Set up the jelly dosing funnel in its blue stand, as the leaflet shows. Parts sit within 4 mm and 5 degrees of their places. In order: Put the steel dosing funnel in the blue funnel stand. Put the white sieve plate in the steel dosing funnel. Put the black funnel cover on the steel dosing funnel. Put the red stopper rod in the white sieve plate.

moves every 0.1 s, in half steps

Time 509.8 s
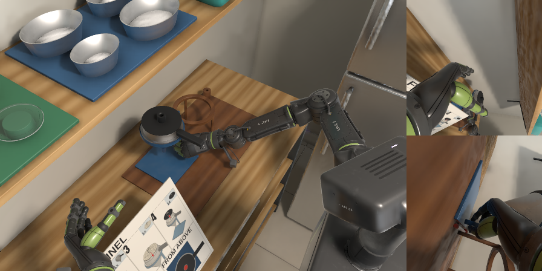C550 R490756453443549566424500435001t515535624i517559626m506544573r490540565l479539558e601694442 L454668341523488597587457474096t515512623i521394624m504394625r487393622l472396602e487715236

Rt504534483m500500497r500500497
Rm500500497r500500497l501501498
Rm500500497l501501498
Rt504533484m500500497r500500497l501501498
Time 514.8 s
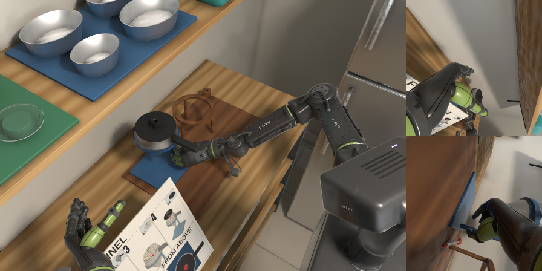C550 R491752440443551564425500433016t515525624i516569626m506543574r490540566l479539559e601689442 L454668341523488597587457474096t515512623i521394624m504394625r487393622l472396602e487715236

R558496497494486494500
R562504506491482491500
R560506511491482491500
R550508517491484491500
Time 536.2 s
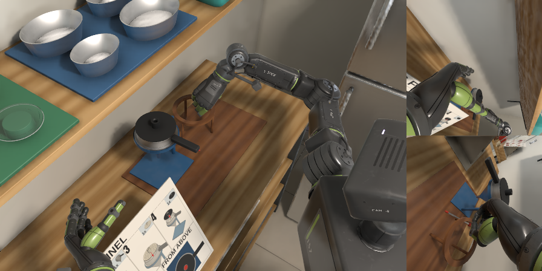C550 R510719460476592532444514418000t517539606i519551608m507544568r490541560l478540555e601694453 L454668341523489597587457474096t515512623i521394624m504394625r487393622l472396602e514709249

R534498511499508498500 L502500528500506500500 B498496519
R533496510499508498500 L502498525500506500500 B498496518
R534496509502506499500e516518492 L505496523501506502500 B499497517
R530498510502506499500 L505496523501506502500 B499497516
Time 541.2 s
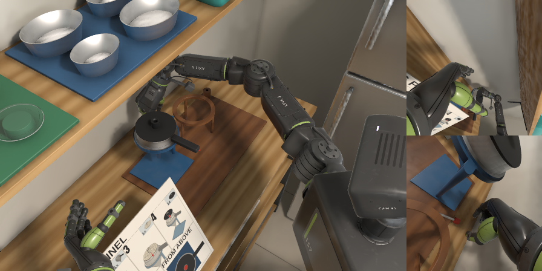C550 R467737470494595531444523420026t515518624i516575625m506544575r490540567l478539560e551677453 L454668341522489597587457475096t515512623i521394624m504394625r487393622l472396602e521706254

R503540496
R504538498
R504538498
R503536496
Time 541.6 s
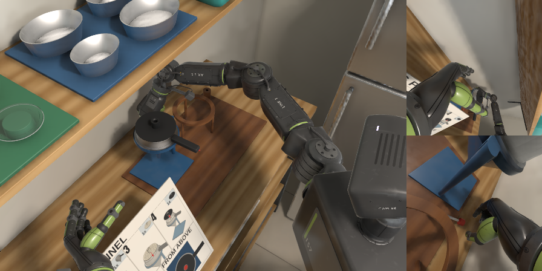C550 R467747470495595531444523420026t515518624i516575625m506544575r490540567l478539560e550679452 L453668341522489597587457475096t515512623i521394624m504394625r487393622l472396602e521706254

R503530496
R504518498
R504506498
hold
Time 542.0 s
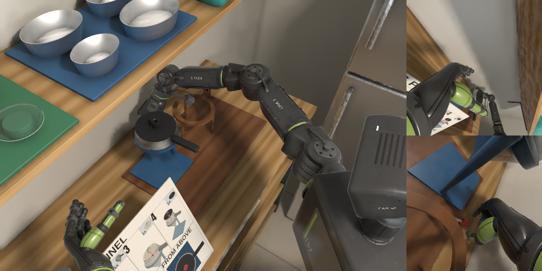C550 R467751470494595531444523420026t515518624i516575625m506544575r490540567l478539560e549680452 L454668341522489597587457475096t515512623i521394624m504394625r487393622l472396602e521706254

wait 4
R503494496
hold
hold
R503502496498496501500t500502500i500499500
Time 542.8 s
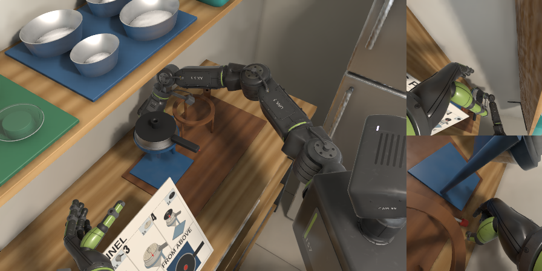C550 R467750470494595531444523420026t515518624i516575625m506544575r490540567l478539560e549680452 L454668341522489597587457475096t515512623i521394624m504394625r487393622l472396602e521706254

R502510499496492502500t500503500i500498500m500500499r500500499l501500499
R504514503495490503500t500507499i500493499m500500497r500500497l501500497
R505514502495490503500t500501500i500499500m500500499r500500499l501500500
R504516500495490503500t500505500i500496500m500500499r500500499l500500499
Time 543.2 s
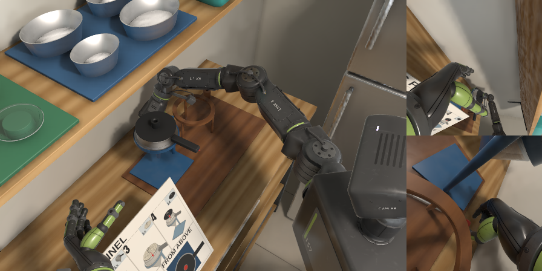C550 R467754470491596527449519416019t515523624i516571624m506544572r490540565l479539558e547681451 L453668341522489597587457475096t515512623i521394624m504394625r487393622l472396602e521706254

R504518498495490503500t500497501i500503501m500500502r500500502l500500501
R504520498r500500501l500500501
R504520498i499502500
R504518498500500500500
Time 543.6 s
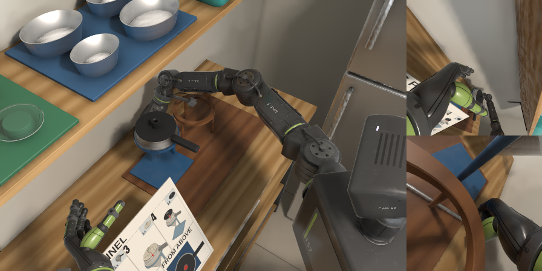C550 R467759470489597524453516413023t515521624i516573625m506543574r490540566l479539559e544684450 L453668341522489597587457475096t515512623i521394624m504394625r487393622l472396602e521706254

R504516498
R504508498
hold
R503496496
hold
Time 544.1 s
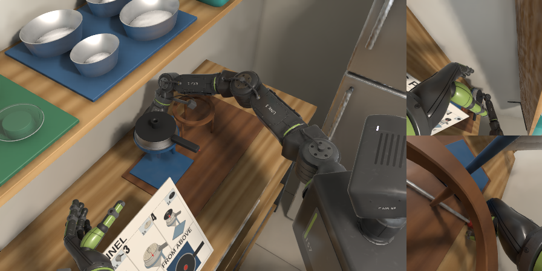C550 R467761470489597524453516413023t515520625i515573625m506544574r490540566l479539560e543685449 L454668341522489597587457475096t515512623i521394624m504394625r487393622l472396602e521706254

Rt500506500i500496500
hold
Rt500506500i500496500
Rt500505500i500496500
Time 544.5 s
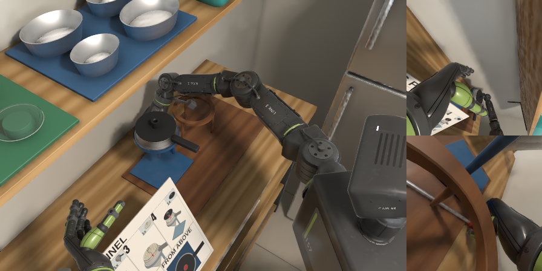C550 R467761470489597524453516413015t515527625i515569625m506543574r490540566l479539560e543685449 L453668341522489597587457475096t515512623i521394624m504394625r487393622l472396602e521706254

Rt500504500i500496500
Rt500504500i500496500
Rt500504500i500496500
Rt499500500i500496500
Rt500505499i500496499
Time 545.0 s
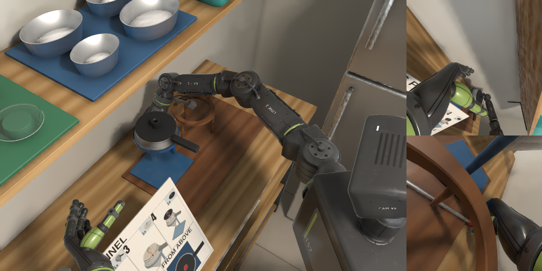C550 R467761470489597524453516413010t515529625i515565626m506543574r490540566l479539560e543685449 L454668341522489597587457475096t515512623i521394624m504394625r487393622l472396602e521706254

Rt501513496i502489497m500500497r500501498l500500498
Rt502521493i503482494r500500497l501500497
Rt502522492i503481493m500500497r500500497
Ri503479493m500500497r500500497l501501497
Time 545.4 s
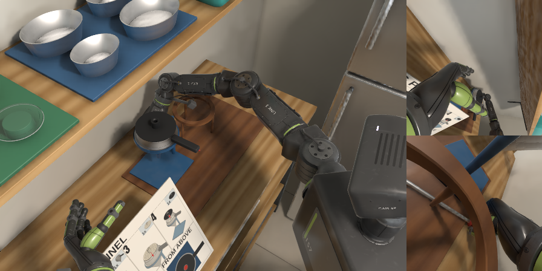C550 R467761470489597524453516413007t515532624i516565625m506544571r490540563l479539557e543685449 L454668341522489597587457475096t515512623i521394624m504394625r487393622l472396602e521706254

Rm500500497r500500497
Rm500500497r500500497l500500498
Rm500500497r500500497l500500498
hold
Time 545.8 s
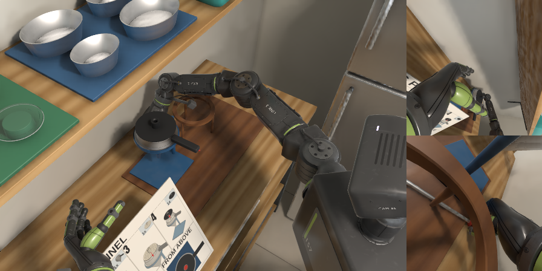C550 R467761470489597524453516413007t515532624i516564625m506544567r490540559l479540554e543685449 L454668341522489597587457475096t515512623i521394624m504394625r487393622l472396602e521706254

Rm500500497r500501497l500501498
R503490496503498501500
R503484496504496503500t503520493m500500497l500501498
R503482496504498505500
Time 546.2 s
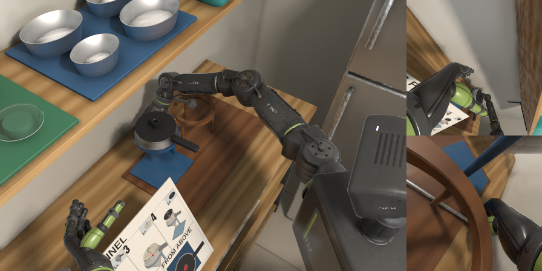C550 R467760470487596525454517413007t515532624i516565625m506544564r490541557l478541552e544684450 L453668341522489597587457475096t515512623i521394624m504394625r487393622l472396602e521706254

R503482496506498504500i503479492m500501498r500501499l500501499
R504482494506498504500
R504482489504496505500
R503486483502494504500r499502499
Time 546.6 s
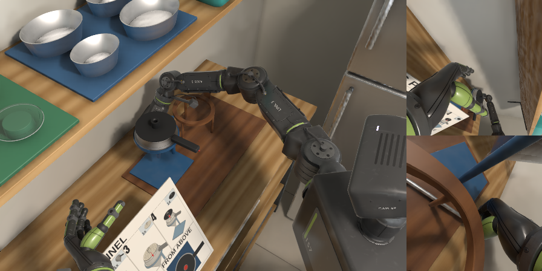C550 R467757469484595528456519412008t516532624i515564625m506545563r490542556l478542551e548682452 L454668341522489597587457475096t515512623i521394624m504394625r487393622l472396602e521706254

R503490474499494503500
R506492471498494501500
R508494471498494501500
R513496471498494501500
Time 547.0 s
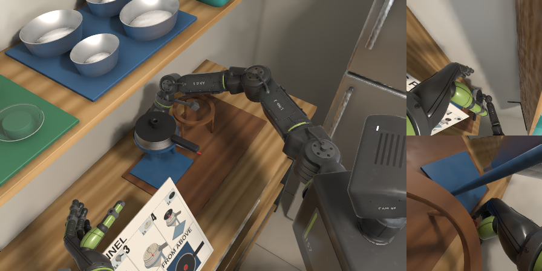C550 R467756463482595526460517410008t516532624i515564625m506545563r490543556l478542551e550682453 L453668341522489597587457475096t515512623i521394624m504394625r487393622l472396602e521706254

R516496474500496500500
R518496478500496500500
R517496480500496500500
R511496486
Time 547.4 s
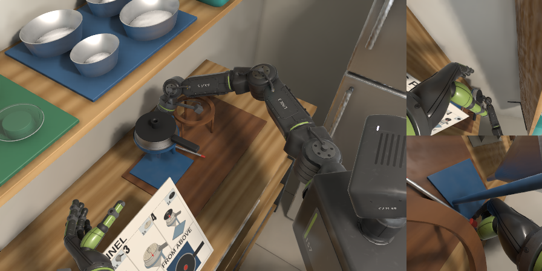C550 R471756459481595526463518409008t516532624i515564625m506545563r490543556l478542551e555682454 L454668341522489597587457475096t515512623i521394624m504394625r487393622l472396602e521706254

hold
hold
hold
hold
R504500498
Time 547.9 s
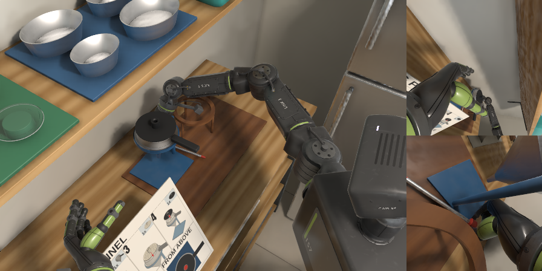C550 R471756459481595526463518409008t516532624i515564625m506545563r490543556l478542551e555682454 L453668341522489597587457475096t515512623i521394624m504394625r487393622l472396602e521706254

R505504497499500498500
R505504497
R505502497
hold
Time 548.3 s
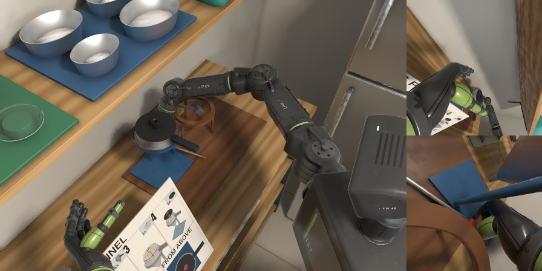C550 R471757459482595526463517409008t516532624i515564625m506545563r490543556l478542551e555682454 L454668341522489597587457475096t515512623i521394624m504394625r487393622l472396602e521706254

R504500498
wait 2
Rt501516495i503485495
Rt500505499i501495499
Rt500499500i500501500
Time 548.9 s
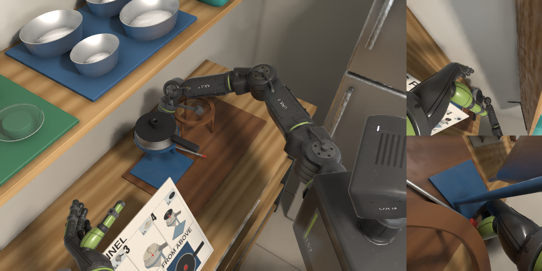C550 R471757459482595526463517409009t515531624i516565625m506545563r490543556l478542551e555682454 L454668341522489597587457475096t515512623i521394624m504394625r487393622l472396602e521706254

Rt500497500i499503500
Rt501495500i500505500
Rt500491500i500508500m500499505r500498504l501498502
Ri500510500m500499506r500499503l501497503
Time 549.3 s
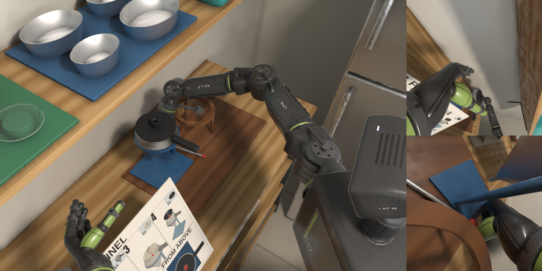C550 R471758459482595526463517409018t516524624i515569625m506544565r490542558l478540552e555682454 L454668341522489597587457475096t515512623i521394624m504394625r487393622l472396602e521706254

Rt499496500i499510501m500500506r500498507l500499504
Ri500508501m500500506r500500504l500499503
Ri500507501m500500506r500500504
Rr500500502l501500502
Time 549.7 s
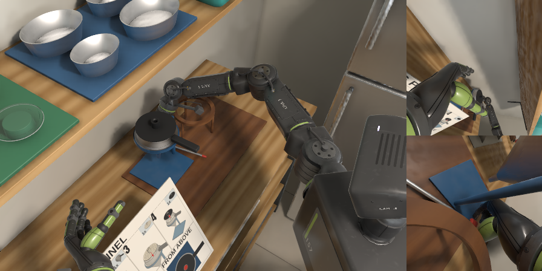C550 R471757459482595525463517409022t515521624i515574625m506544573r490541563l478539556e555682454 L454668341522489597587457475096t515512623i521394624m504394625r487393622l472396602e521706254

Rr500500502l501500502
Rr500500502
Rl500500502
Rr500499501
R501498497i499505501r500499501l500500502
R500486500499500498500
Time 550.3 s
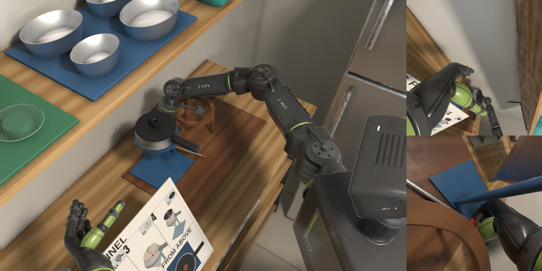C550 R471757459482595525463517409024t515521624i515576626m506544574r490540566l478539559e555682454 L454668341522489597587457475096t515512623i521394624m504394625r487393622l472396602e521706254

R498474501
R495466504499500498500i500497500
R495464509501502497500i500494499
R493462517501508497500
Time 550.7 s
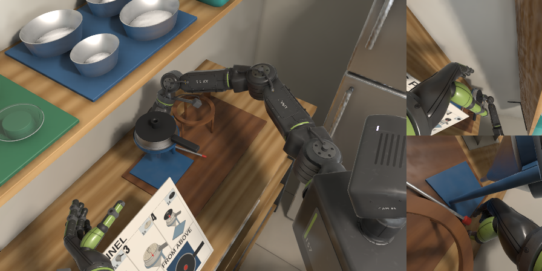C550 R470751461484595525462518409023t515521624i515574626m506544574r490540566l478539560e554681454 L454668341522489597587457475096t515512623i521394624m504394625r487393622l472396602e521706254

R490460525502512499500
R491458531502512499500
R494452528501512502500
R498438519
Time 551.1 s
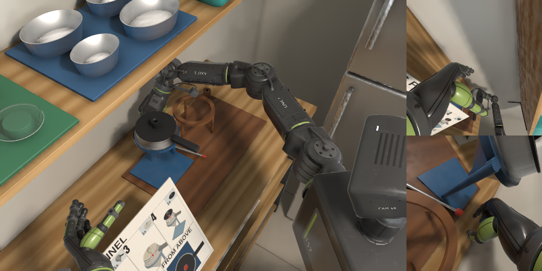C550 R467741467486595527454518413022t515521624i515573625m506544574r490540566l478539560e552680453 L453668341522489597587457475096t515512623i521394624m504394625r487393622l472396602e521706254

R505428511500506504500
R510424506500504504500
R518426505499502507500
R543440510499500512500
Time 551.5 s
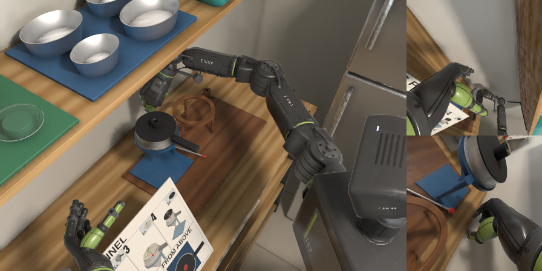C550 R470725469482595527451515414022t515521624i515573625m506544574r490540566l478539560e557678455 L453668341522489597587457475096t515512623i521394624m504394625r487393622l472396602e521706254

R571454518499498516500
R592468520498494519500e598546514 Le499498503
R601480511498492523500
R599490489498492523500
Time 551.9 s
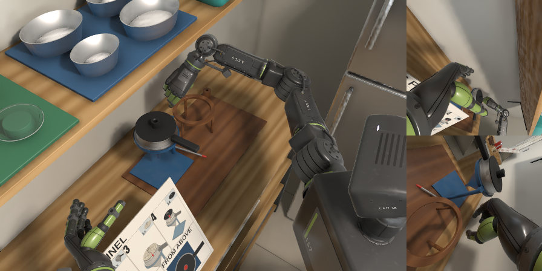C550 R489720473466591525453506412022t515521624i515573625m506544574r490540566l478539560e578688458 L454668341522489597587457475096t515512623i521394624m504394625r487393622l472396602e521706254

R588494475499494521500
R563496469497494517500
R540498473497496512500
R519498484
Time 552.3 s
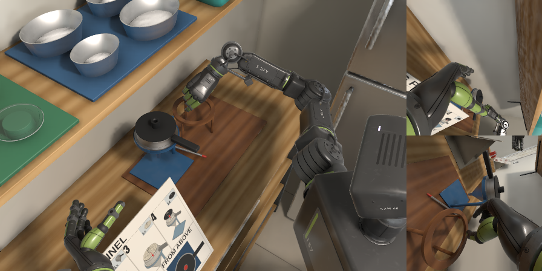C550 R501719467455586522456500410022t515521624i515573625m506544574r490540566l478539560e595698455 L454668341522489597587457475096t515512623i521394624m504394625r487393622l472396602e521705254

hold
R502498499
hold
hold
hold
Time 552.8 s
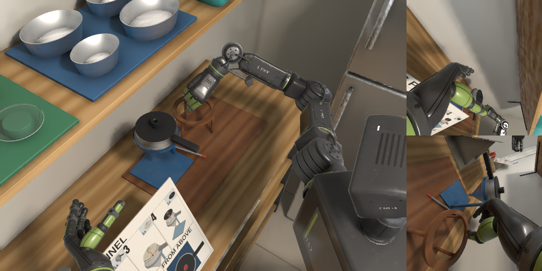C550 R501719467455587522456500410022t515521624i515573625m506544574r490540566l478539560e596698454 L454668341522489597587457475096t515512623i521394624m504394625r487393622l472396602e521705254

B497503500
B487511500
B476521500
B468528500
